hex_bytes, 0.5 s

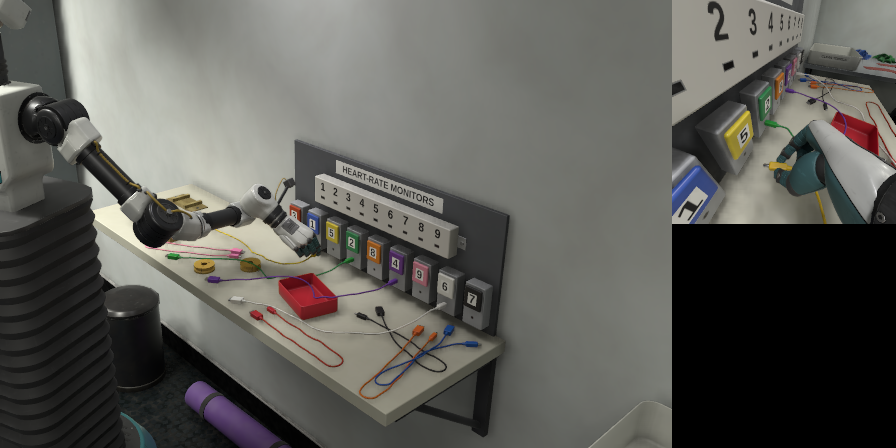R -52 908 1848, 40 85 34, 67 -2 -74, 0, tips 13 35 124, 17 55 125, 7 45 63, -10 43 55, -22 42 51. Base. Camera 1829, 0 41 91, 100 -1 0

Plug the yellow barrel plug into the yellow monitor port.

7F881082681480D805FFF80975185E7D98C387B8008017F380080080080980D7FD800800800
